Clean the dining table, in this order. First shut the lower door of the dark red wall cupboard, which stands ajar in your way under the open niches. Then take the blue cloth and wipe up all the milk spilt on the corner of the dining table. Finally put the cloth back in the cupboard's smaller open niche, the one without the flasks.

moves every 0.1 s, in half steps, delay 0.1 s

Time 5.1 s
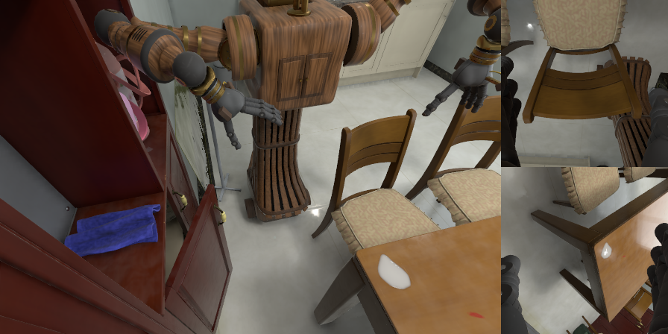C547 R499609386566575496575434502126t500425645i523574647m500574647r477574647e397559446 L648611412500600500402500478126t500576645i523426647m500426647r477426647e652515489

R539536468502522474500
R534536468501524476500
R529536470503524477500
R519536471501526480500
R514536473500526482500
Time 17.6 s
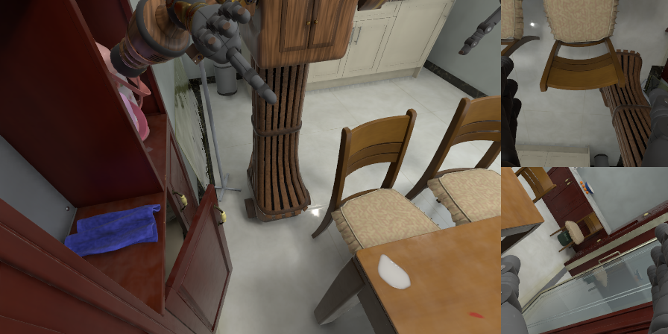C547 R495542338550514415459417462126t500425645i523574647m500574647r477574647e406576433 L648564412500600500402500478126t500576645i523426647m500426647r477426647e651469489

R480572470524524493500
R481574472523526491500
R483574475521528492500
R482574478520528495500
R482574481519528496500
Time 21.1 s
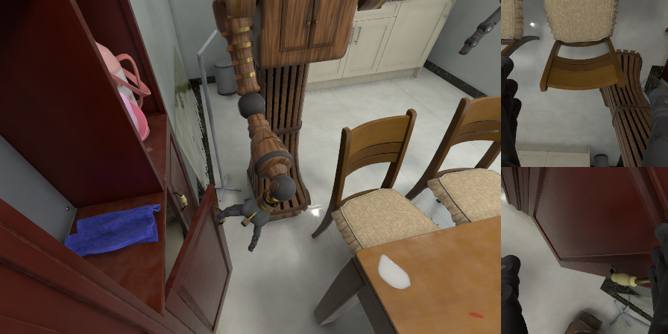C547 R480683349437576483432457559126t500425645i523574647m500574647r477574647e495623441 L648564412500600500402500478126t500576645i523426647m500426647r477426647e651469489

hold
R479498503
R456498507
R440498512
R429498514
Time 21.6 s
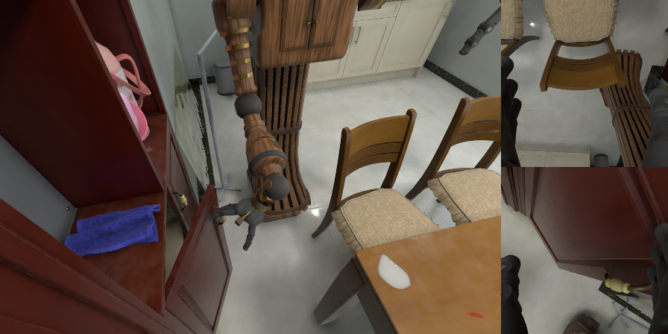C547 R472683351438576483431457559126t500425645i523573647m500574647r477574647e489625444 L648564412500600500402500478126t500576645i523426647m500426647r477426647e651469489

R425498514
R424500512i500503499
R428500508
R431498505
R437498502
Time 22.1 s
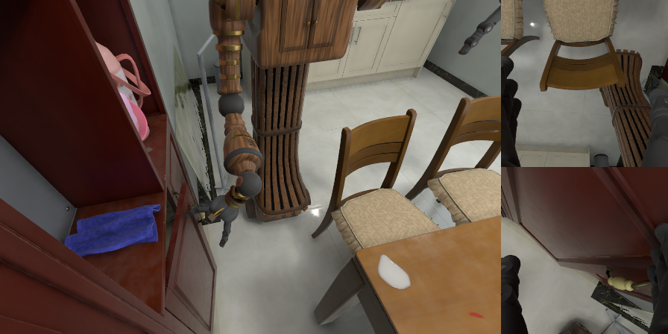C547 R452683354438576483431457559126t500425645i523574647m500574647r477574647e473626447 L647564412500600500402500478126t500576645i523426647m500426647r477426647e651469489

R443500498
R454498497
R466498497
R481500499
Ri500501500
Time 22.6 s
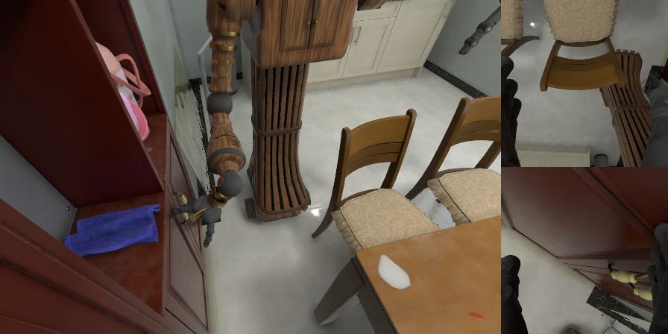C547 R442683354437576484432457559126t500425645i523572647m500574647r477574647e465625447 L648564412500600500402500478126t500576645i523426647m500426647r477426647e651469489

hold
Ri500503499
R495500499501500497500t500504500i500499499m500496500r500496500
R507488500499502498500t500512500i500491499m500488500r500488500
R524472505497506499500i500491499
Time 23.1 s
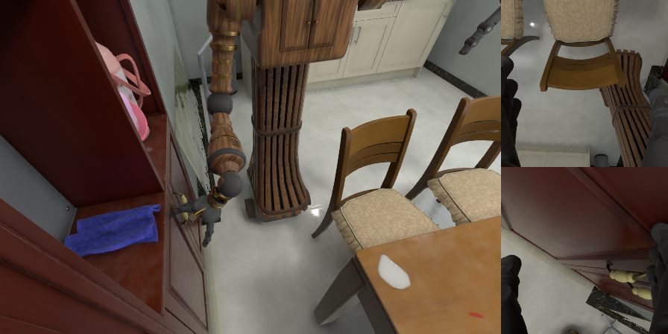C547 R442682354437576484433456560126t500427645i523570648m500571647r477571647e465625447 L648564412500600500402500478126t500576645i523426647m500426647r477426647e651469489

R535446508494514501500t500510499i500490499m500490499r500490499
R531422505490520506500t500507499i500490499m500489499r500489499
R512408500487522510500t500506500i500489500m500489500r500489500
R488402495488522512500t500506500i500488500m500488500r500488500
R473402493488522512500t500507500i500489500m500489500r500489500
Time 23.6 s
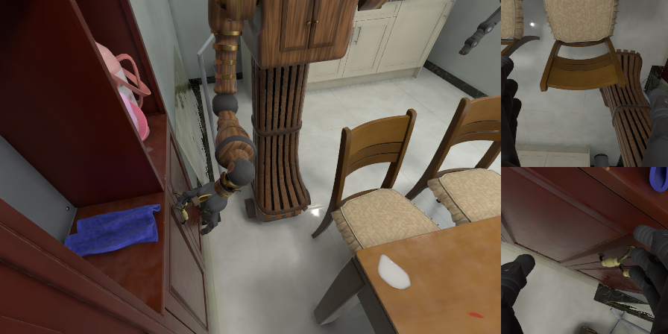C547 R446660354430570489448460575092t500441645i523551647m500551647r477551647e470625445 L648564412500600500402500478126t500576645i523426647m500426647r477426647e652469489

R459406489487524510500t500508500i500495500m500495500r500495500
R441420486488524507500t500509500i500496500m500496500r500496500
R424436482488524503500t500510500
R409460479489524497500t500502500i500497500m500497500r500497500
R401480477490522494500t500510500i500492500m500492500r500492500
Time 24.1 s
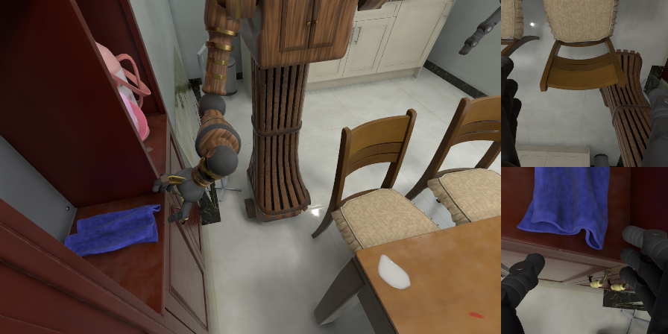C547 R428641350426567497468468589074t500452645i523544647m500543646r477543646e455619435 L648564412500600500402500478126t500576645i523426647m500426647r477426647e652469489

R402494479490518492500t500503500i500499500m500499500r500499500
R412498480492516491500t500508499i500497500m500497500r500497500
R434498486493512492500t500500499i500503500m500503500r500503500
R457498490495508496500m500503500r500503500
R479498496t500498500
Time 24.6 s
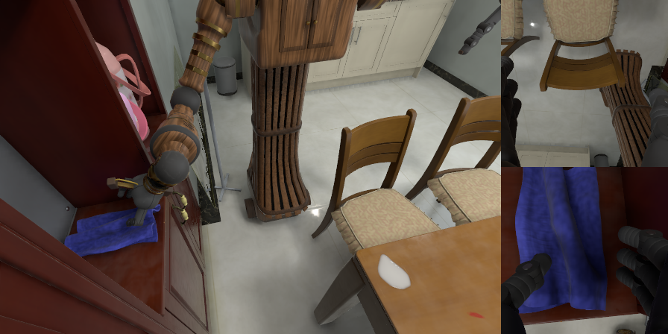C547 R407640346430572503479476595067t500456645i523542647m500541647r477541647e439609429 L647564412500600500402500478126t500576645i523426647m500426647r477426647e651469489

hold
R500498500500500500500
R500500500
R500502500t500505500i500496500m500496500r500496500
R500516500i500495500m500495500r500495500
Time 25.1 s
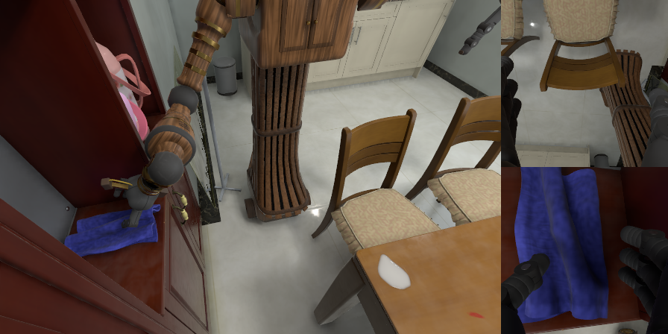C547 R407640345430572503479476595069t500456645i523542647m500543646r477543646e439609429 L648564412500600500402500478126t500576645i523426647m500426647r477426647e651469489

R499530498t500505500i500495500m500495500r500495500
R496542498t500505500i500495500m500495500r500495500
R495548496t500505500i500495500m500495500r500495500
R495542496t500505500i500495500m500495500r500495500
R498530497t500505500i500495500m500495500r500495500
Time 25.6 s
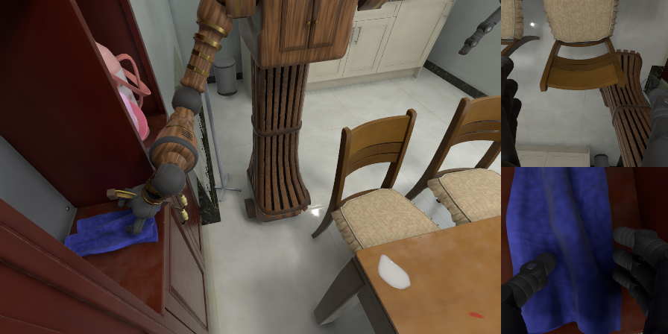C547 R406651345430572503480476595054t500463645i523534647m500534647r477534647e442610429 L648564412500600500402500478126t500576645i523426647m500426647r477426647e651469489

R500516500t500505500i500495500m500495500r500495500
Rt500505500i500495500m500495500r500495500
Rt500505500i500495500m500495500r500495500
Rt500505500i500495500m500495500r500495500
Rt500505500i500495500m500495500r500495500
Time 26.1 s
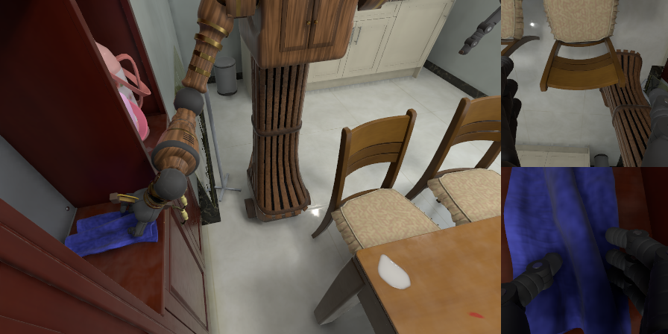C547 R406653344430572503479476595040t500470645i523527647m500527647r477529647e443611429 L648564412500600500402500478126t500576645i523426647m500426647r477426647e651469489

R498502501t500505500i500495500m500495500r500495500
Rt500505500i500495500m500495500r500495500
Rt500505500i500495500m500495500r500494500
Rt500505500i500495500m500495500r500494500
Rt500505500i500495500m500495500r500494500
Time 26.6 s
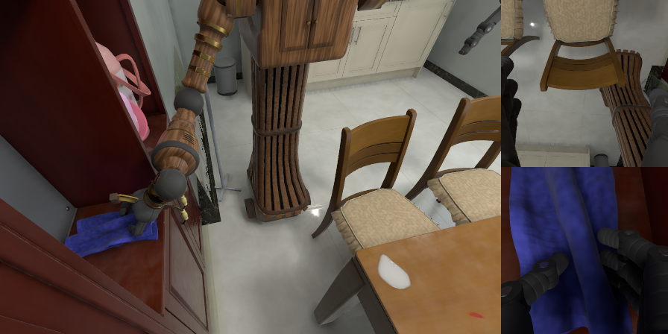C547 R406653344430572503479476595028t500476645i523521647m500521647r477525647e443611429 L648564412500600500402500478126t500576645i523426647m500426647r477426647e651469489

Rt500505500i500495500m500495500r500493499
Rt500505500i500495500m500495500r500493499
Rt500505500i500495500m500495500r500493499
Rt500505500i500494500m500495500r500493499
Rt500505500i500494500m500495500r500498499
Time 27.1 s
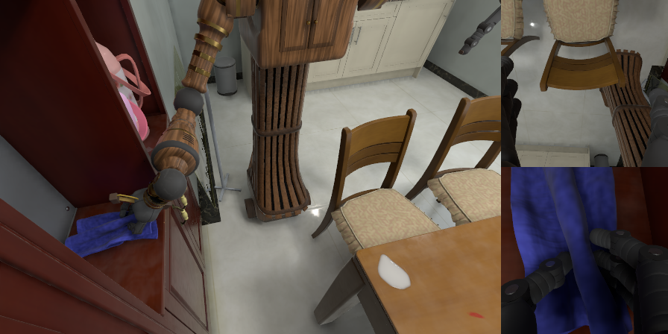C547 R406653345430572503479476595013t500482645i523513647m500513647r477521647e443611428 L648564412500600500402500478126t500576645i523426647m500426647r477426647e651469489

Rt500505500i500494500m500494500
Rt500505500i500494500m500494500
Rt500506500i500494500m500493500r500499500
Rt500504499i500494499m500492499
Rm500496498r500499500
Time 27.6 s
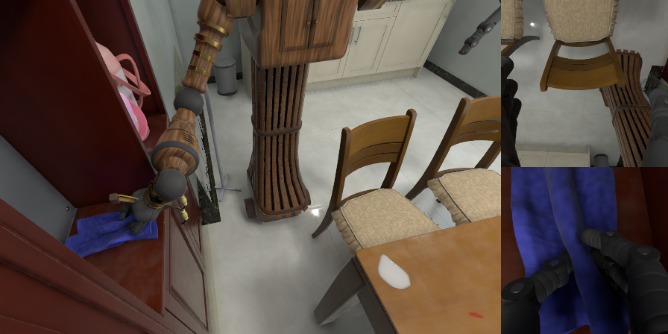C547 R406653344430572503479476595008t500484646i523505648m500510649r477522647e443611428 L648564412500600500402500478126t500576645i523426647m500426647r477426647e651469489

Rt500510496i500495498m500492497r500495499
Rt500517493i500493496m500489495r500492498
R500500500t500521490i500491495m500486494r500490497
R503484501
R505464501499500503500
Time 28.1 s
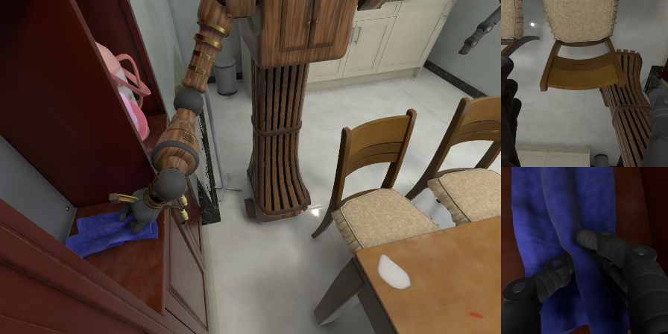C547 R406652344430572503479476595006t500487645i523502645m500511648r477515645e442611429 L648564412500600500402500478126t500576645i523426647m500426647r477426647e651469489

R513444502501500509500i500493497
R522430506500500516500
R532428507501500525500
R537434508502500531500
R539440507501500534500
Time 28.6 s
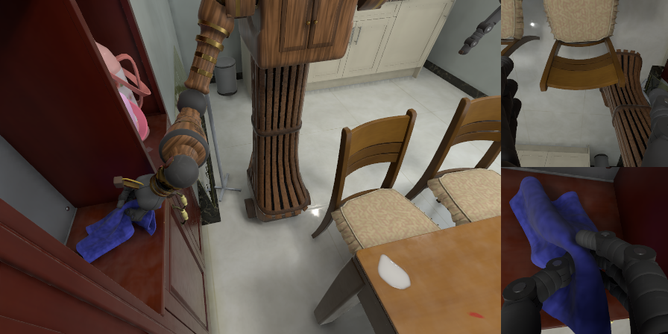C547 R411636346421561503483473595006t500488645i523501645m500511648r477513644e445612428 L647564412500600500402500478126t500576645i523426647m500426647r477426647e651469489

R537446508501500534500
R535450508502500531500t500517492
R529456506501500530500
R522466506501500522500
R515476505502500515500
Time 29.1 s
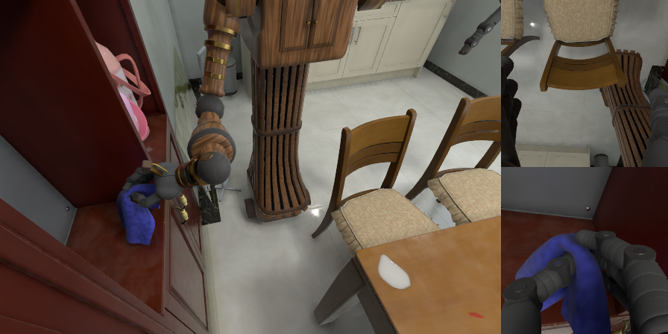C547 R421621348406534504492468594006t500489645i523502646m500512648r477513644e461617429 L648564412500600500402500478126t500576645i523426647m500426647r477426647e651469489

R508488502
R502498499499500503500
hold
R498500501
hold
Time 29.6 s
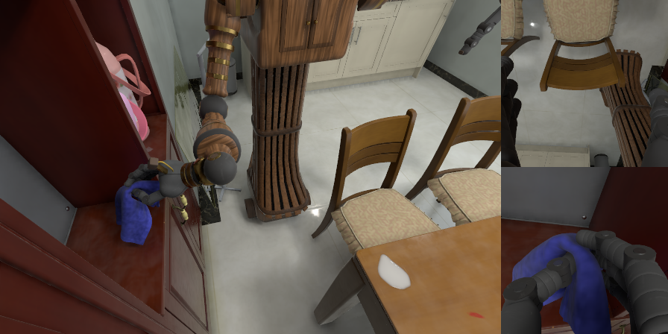C547 R422619348405531504493467594006t500489645i523502646m500512648r477513644e462618429 L647564412500600500402500478126t500576645i523426647m500426647r477426647e651469489

hold
hold
hold
hold
hold
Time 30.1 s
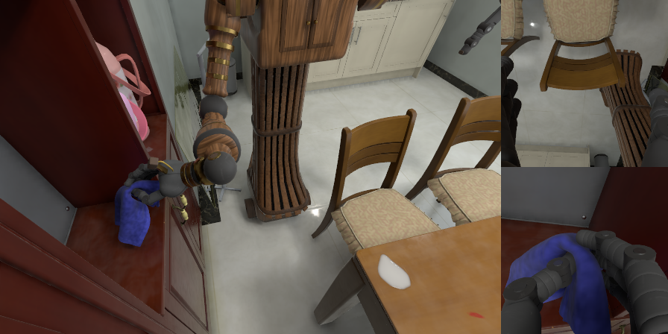C547 R422619348405531504493467594006t500489645i523502646m500512648r477513644e462618429 L648564412500600500402500478126t500576645i523426647m500426647r477426647e651469489

hold
hold
hold
hold
hold
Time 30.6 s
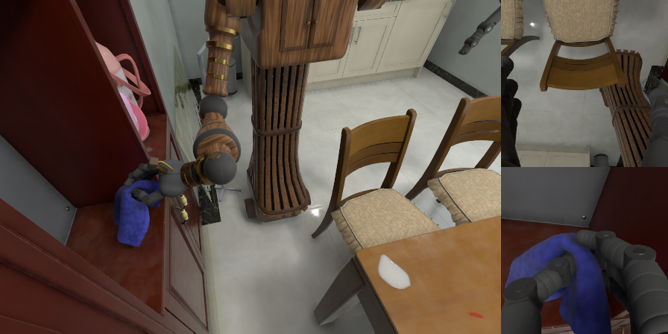C547 R422619348405531504493467594006t500489645i523502646m500512648r477513644e462618429 L648564412500600500402500478126t500576645i523426647m500426647r477426647e651469489

hold
hold
hold
hold
hold
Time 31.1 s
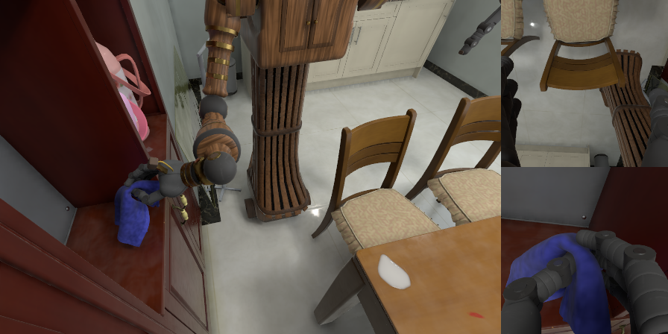C547 R422619348405531504493467594006t500489645i523502646m500512648r477513644e462618429 L648564412500600500402500478126t500576645i523426647m500426647r477426647e651469489

hold
hold
R510496497501494497500
R520490495500486493500
R531486493501480486500
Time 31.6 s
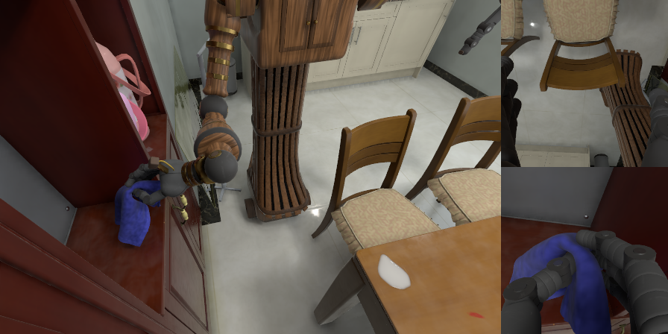C547 R423619347405533501490467594006t500489645i523502646m500512648r477513644e462618429 L647564412500600500402500478126t500576645i523426647m500426647r477426647e651469489

R537484492502476483500
R542480489501472481500
R543480486502470480500
R545480485502468480500
R546480484502468480500
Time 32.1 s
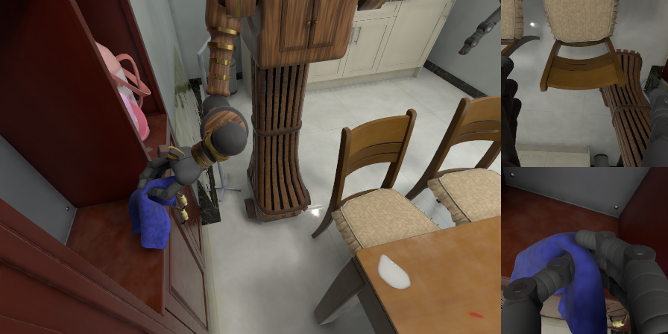C547 R434614344415548478461470587006t500488645i523501645m500512648r477513644e464620432 L648564412500600500402500478126t500576645i523426647m500426647r477426647e651469489

R548480483503468482500
R549480481504468484500
R549480481507468484500
R551480480508466486500
R551482477509466488500
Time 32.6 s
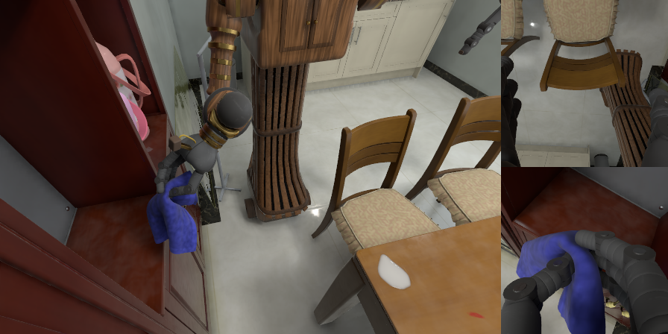C547 R448609338434562458432475569006t500488645i523501645m500512648r477513644e465620432 L648564412500600500402500478126t500576645i523426647m500426647r477426647e651469489

R550482475507466489500
R552482474508466490500
R553482471511466491500
R553480471511464491500
R553482471509464492500
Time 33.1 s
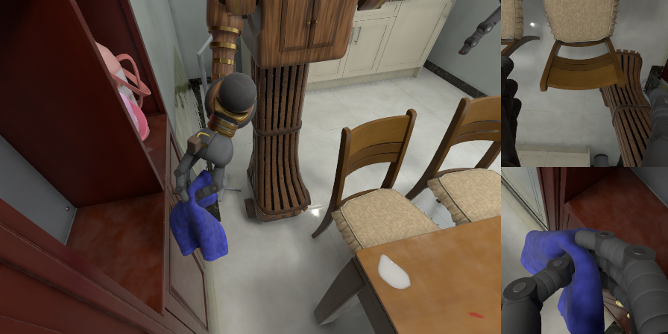C547 R464604330456572446412477541006t500488645i523501645m500512648r477513644e469618426 L648564412500600500402500478126t500576645i523426647m500426647r477426647e651469489

R553482471509464492500
R553482471509464492500
R552482474509464492500
R553482476509466492500
R552482479508464493500
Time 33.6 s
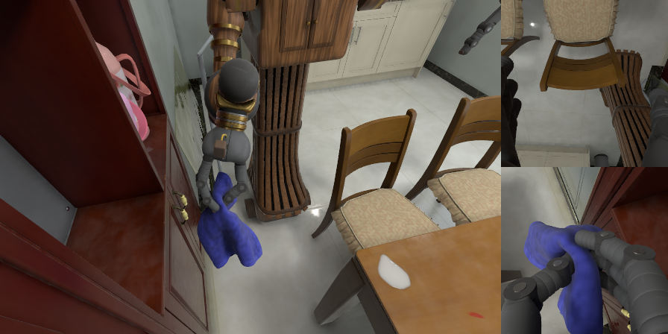C547 R479600322481579442402481507006t500488645i523501645m500512648r477513644e472613417 L648564412500600500402500478126t500576645i523426647m500426647r477426647e651469489

R553484480505464493500
R552484481505464493500
R551484484505464493500
R552484486502464492500
R553484487502464492500
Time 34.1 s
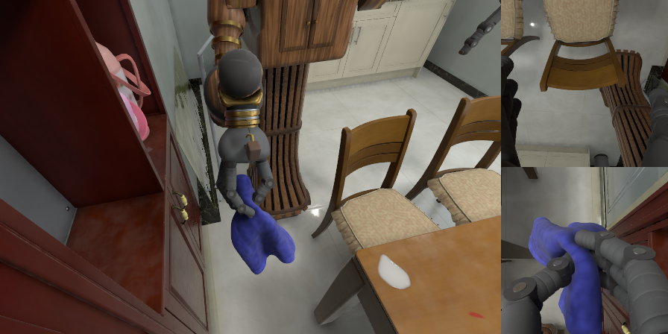C547 R496595317508583444406488469006t500488645i523501645m500511648r477512644e475607409 L648564412500600500402500478126t500576645i523426647m500426647r477426647e651469489

R552486490500462493500
R553486492499462491500
R552486493499464491500
R550486494498464492500
R552488497498464492500
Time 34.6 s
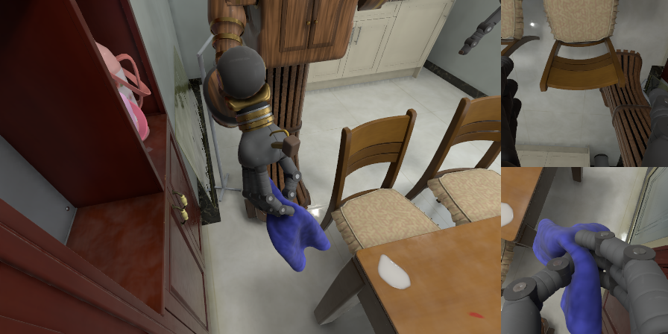C547 R510592314530582451420494441006t500488645i523501645m500511648r477512644e477603405 L648564412500600500402500478126t500576645i523426647m500426647r477426647e651469489

R550488498497464490500
R551488500497464490500
R549488501495464491500
R550490503494464490500
R550490503494464490500
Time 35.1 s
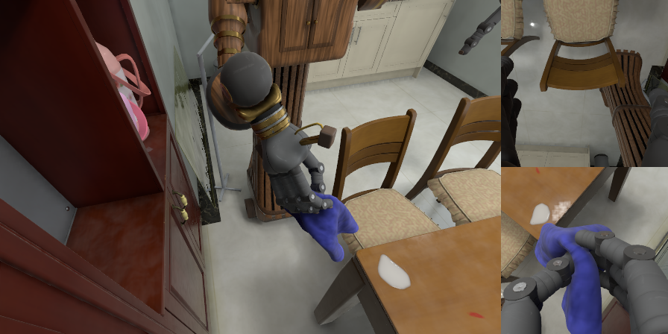C547 R526589315554576463447497415006t500488645i523501645m500511648r477512644e481599401 L648564412500600500402500478126t500576645i523426647m500426647r477426647e651469489

R550488503494466490500
R550490506494466490500
R550490506494464490500
R551490505492464491500
R550490503492466491500
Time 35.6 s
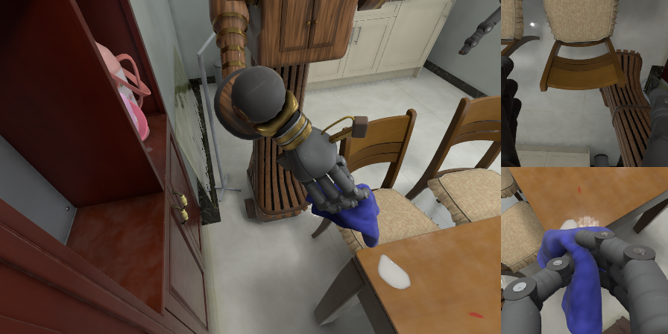C547 R541586316570568480478494403006t500488645i523501645m500511648r477512644e486594398 L648564412500600500402500478126t500576645i523426647m500426647r477426647e651469489

R549490504495466491500
R547490505495468491500
R541490503495470491500
R532492502496476493500
R522494501495486496500
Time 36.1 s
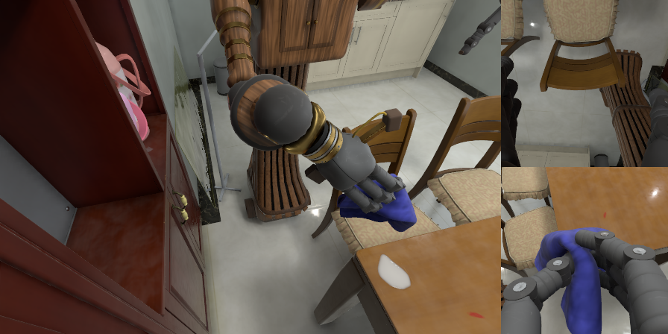C547 R553583317578562498506490401006t500488645i523501645m500511648r477512644e492586393 L648564412500600500402500478126t500576645i523426647m500426647r477426647e651469489

R510498501497494499500
R501498502500498500500
R499498503
hold
hold
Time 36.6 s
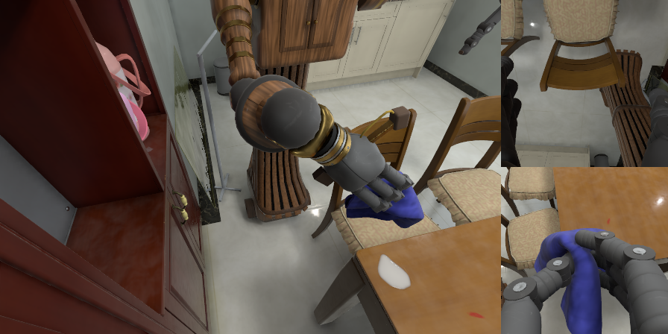C547 R554583317579562500508489401006t500488645i523501645m500511648r477512644e493586393 L648564412500600500402500478126t500576645i523426647m500426647r477426647e651469489

R500500500
hold
R500502500 L498504501
R500510500e500512500 L498510501e500512500
R498520501e500522500 L500518500e499522503
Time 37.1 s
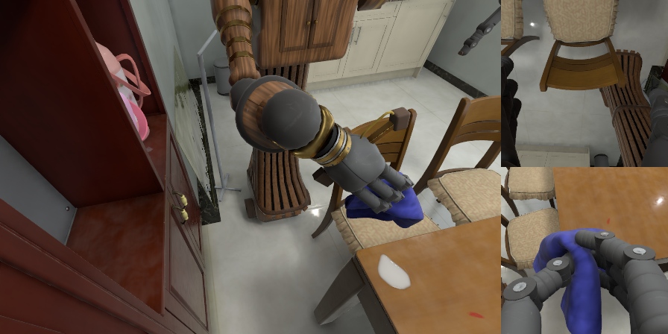C547 R554584317579562500508489401006t500488645i523501645m500511648r477512644e493586393 L647565412500600500402500478126t500576645i523426647m500426647r477426647e652469489

R498526501e499528498 L500526500e499530503
R500530500e500534500 L500532500e500534500
R500540500e500540500 L501540502e500540500
R501546502e499544503 L501546502e503544498
R501550502e499544503 L500550500e505544497
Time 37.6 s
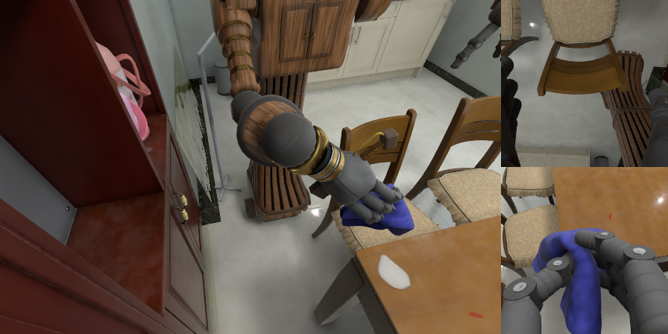C547 R554593317579562500508489401006t500488645i523501645m500511648r477512644e493594393 L648575412500600500402500478126t500576645i523426647m500426647r477426647e652478489

R500542500e498540501 L500544500e502540499
R500540500e500540500 L498540501e500540500
R498540501e500540500 L498538501e500540500
R498536501e500540500 L499536503e498540501
R498538501e500540500 L501540502e500542500
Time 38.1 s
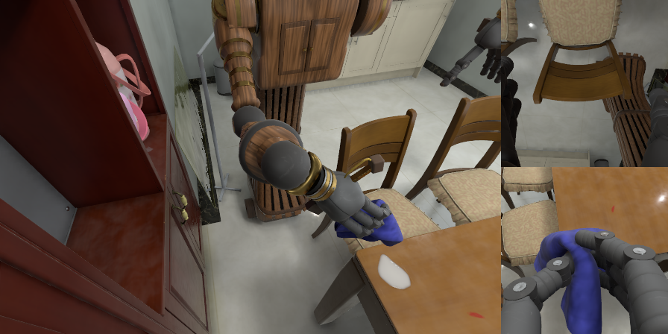C547 R554607317579562500508489401006t500488645i523501645m500511648r477512644e493608393 L647588412500600500402500478126t500576645i523426647m500426647r477426647e652492489

R501540502e500540500 L500540500e500542500
R500542500e500540500 L500540500e500540500
R500538500e500540500 L500538500e500540500
R498540501e500540500 L498540501e500542500
R501538502e500540500 L498540501e500540500
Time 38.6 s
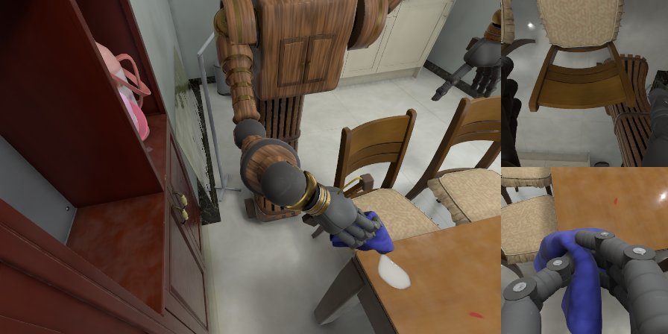C547 R554618317579562500508489401006t500488645i523501645m500511648r477512644e493620393 L647599412500600500402500478126t500576645i523426647m500426647r477426647e652503489

R501536502e500538500 L501538502e500540500
R500536500e499538498 L501536502e500540500
R500540500e500540500 L500540500e500540500
R498538501e500540500 L500540500e500540500
R498540501e500540500 L498540501e500540500
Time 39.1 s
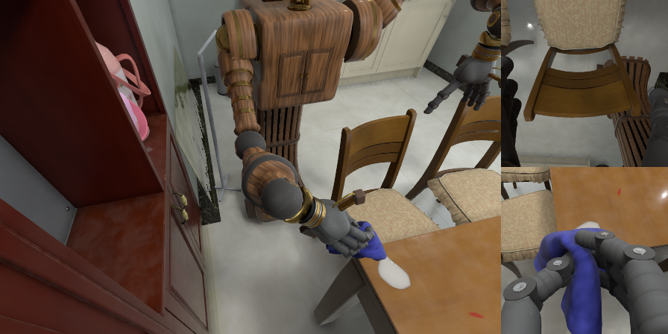C547 R554628317579562500508489401006t500488645i523501645m500511648r477512644e493629393 L648610412500600500402500478126t500576645i523426647m500426647r477426647e652512489

R500538500e500540500 L498538501e498540501
R500540500e500540500 L500538500e498540501
R501540502e500540500 L501538502e500542500
R501540502e500540500 L501540502e501540502
R500538500e500540500 L500540500e500540500
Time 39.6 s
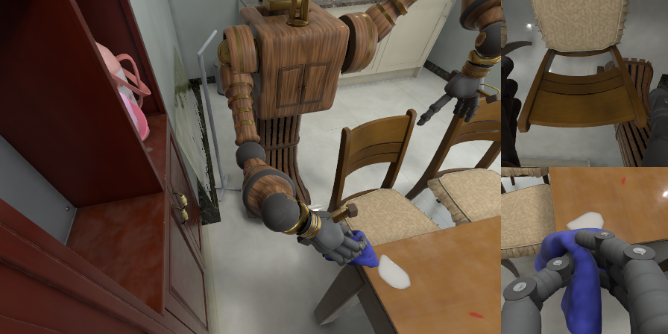C547 R554641317579562500508489401006t500488645i523501645m500511648r477512644e493642393 L648622412500600500402500478126t500576645i523426647m500426647r477426647e652526489

R498538501e499540498 L498540501e500540500
R498538501e500540500 L498540501e500540500
R500538500e500540500 L500538500e500540500
R500540500e500540500 L500540500e500540500
R500540500e500540500 L500540500e500540500
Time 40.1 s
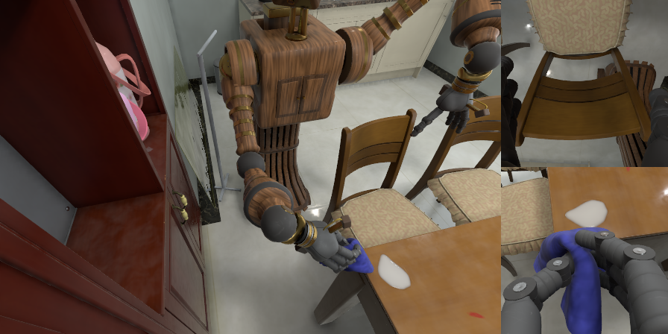C547 R554651317579562500508489401006t500488645i523501645m500511648r477512644e493651393 L648632412500600500402500478126t500576645i523426647m500426647r477426647e652535489

R500538500e500540500 L501536502e498540501
R498532501e501538497 L501532502e498538504
R499524503e501532497 L498524501e495532503
R501516502e501522497 L498516501e497522502
R500508500 L500510500e500512500
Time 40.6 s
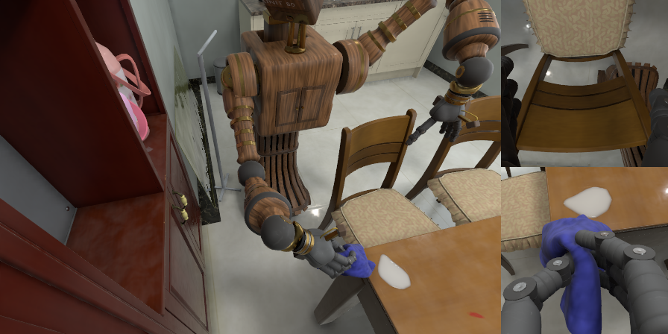C547 R554660317579562500508489401006t500488645i523501645m500511648r477512644e493663393 L647641412500600500402500478126t500576645i523426647m500426647r477426647e651546490

L500504500
hold
hold
hold
hold
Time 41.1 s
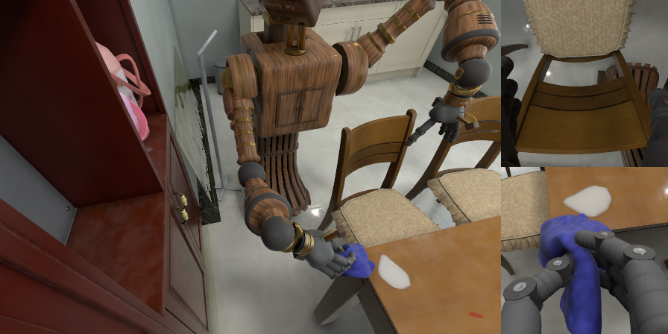C547 R554661317579562500508489401006t500488645i523501645m500511648r477512644e493663393 L647642412500600500402500478126t500576645i523426647m500426647r477426647e651546489

hold
R520504502
R539510503
R556516504
R568520504
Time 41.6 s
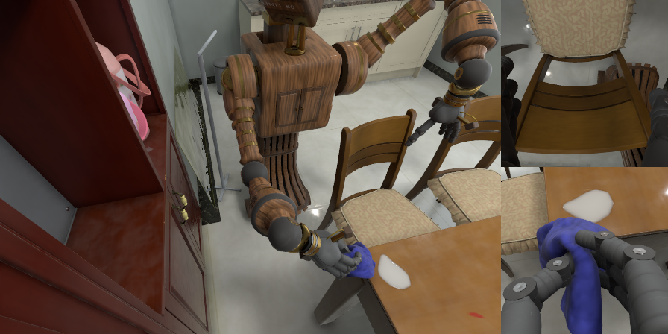C547 R560662317579562500508490401006t500488645i523501645m500511648r477512644e496663393 L647642412500600500402500478126t500576645i523426647m500426647r477426647e651546489

R572520504
R572518504
R569520503
R566520505497500499500
R559516505
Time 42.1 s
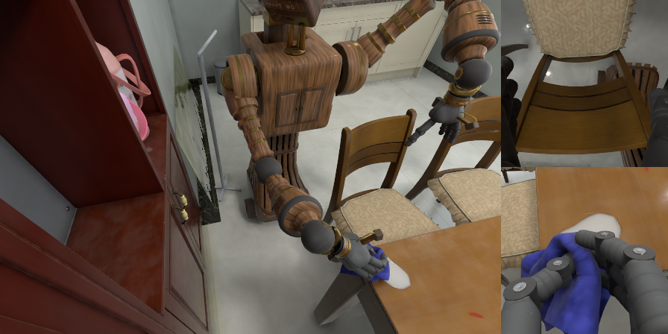C547 R579668318579562500508489401006t500488645i523501645m500511648r477512644e508661395 L647642412500600500402500478126t500576645i523426647m500426647r477426647e651546489

R550516506
R541514506
R534514506
R518510503
hold
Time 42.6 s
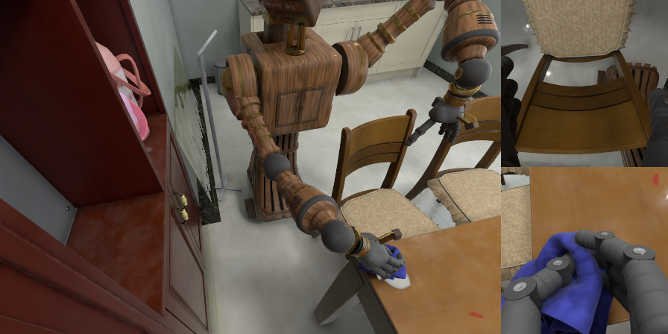C547 R591671320579562499508488401006t500488645i523501645m500511648r477511643e516658397 L647642412500600500402500478126t500576645i523426647m500426647r477426647e651546489

R501506502
hold
hold
R502506503
R509506516
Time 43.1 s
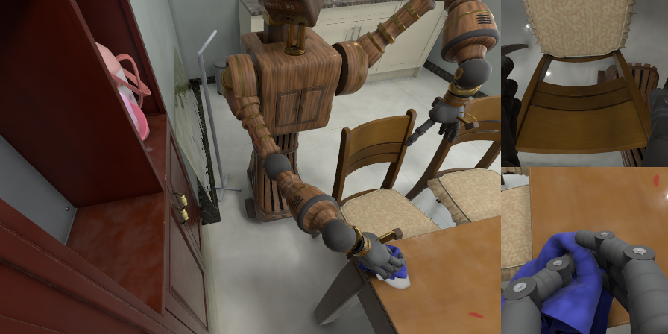C547 R591671320579562499508488401006t500488645i523501645m500511648r477511643e516658397 L647642412500600500402500478126t500576645i523426647m500426647r477426647e651547489

R515508526502500499500
R525508527
R535506516503502501500
R543508502503504501500
R543508486500506500500
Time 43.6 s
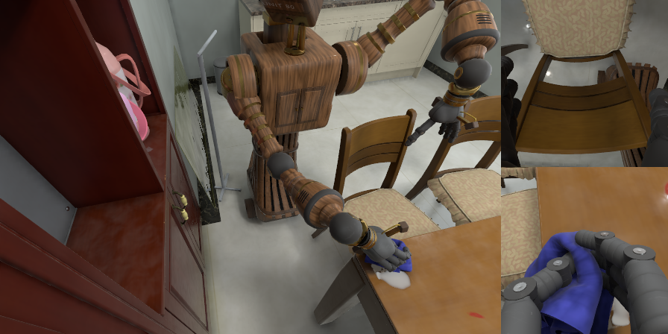C547 R599671324579562498506489401005t500488645i523501645m500512648r477511643e521660401 L647642412500600500402500478126t500576645i523426647m500426647r477426647e651546489

R538506471500512500500
R529508458502516499500
R509508448502516499500
R489506446500514500500
R466506450500512500500
